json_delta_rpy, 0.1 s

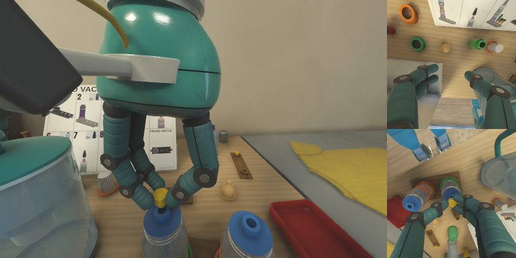R 309 15 952, 3 7 -100, 36 93 8, 8, tips 0 -14 146, 12 11 147, -12 11 147. L 450 360 965, 0 1 -100, 1 -100 -1, 50, tips 0 34 145, 12 -33 147, -12 -33 147. Base. Head -5 21. Camera 200 -9 1062, 93 -9 -35, -10 -100 0

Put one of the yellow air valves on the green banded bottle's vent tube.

{"right": {"position": {"x": 0.8, "y": 0.0, "z": -1.8}, "grip": 0.00}}
